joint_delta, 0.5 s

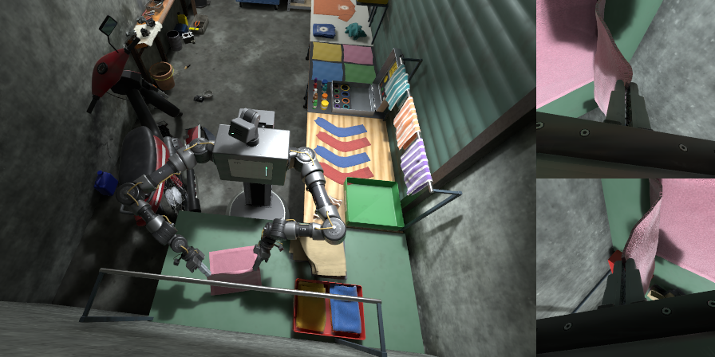R joints 91 48 -103 108 -25 -7 27, 613 -154 992, 47 64 -61, -68 -18 -71, 3. L joints 94 25 -106 123 -52 -54 86, 562 67 979, 72 -33 -61, 68 17 71, 4. Torso joints 736. Base. Camera 771 124 2278, -48 -3 -88, -9 100 2

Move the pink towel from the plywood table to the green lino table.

R456531480543501488490499 L454460471525471461591499 T498
